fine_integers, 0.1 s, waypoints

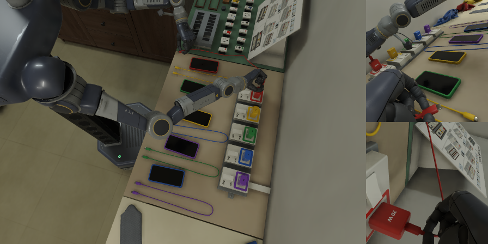R 799 -126 116, 83 -37 -43, 41 91 0, 0, tips 16 41 105, 20 49 107, 7 45 64, -10 41 58, -21 41 52. L 462 143 91, -20 -37 -91, -41 87 -26, 1, tips 19 -34 106, 19 -55 108, 7 -45 62, -10 -43 55, -22 -42 51. Base. Camera 395 -549 920, 2 36 -93, 99 -15 -4
79948,-12633,11564,4245,19748,-2639,0,1630,4107,10493,1966,4946,10656,671,4459,6425,-986,4145,5755,-2138,4141,5185,46210,14349,9141,5566,-27670,4724,130,1865,-3402,10623,1868,-5517,10786,666,-4548,6229,-1000,-4345,5545,-2238,-4232,5092,0,0,0

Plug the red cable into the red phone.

79981,-12983,10253,4285,19876,-2658,82,2125,6157,9091,2461,3038,9152,668,4417,6424,-951,4122,5791,-2073,4053,5267,46316,14351,9096,5384,-27680,4601,0,1922,-4392,10138,2164,-4342,10017,669,-4503,6162,-1010,-4363,5520,-2126,-4112,5099,0,-3,-1
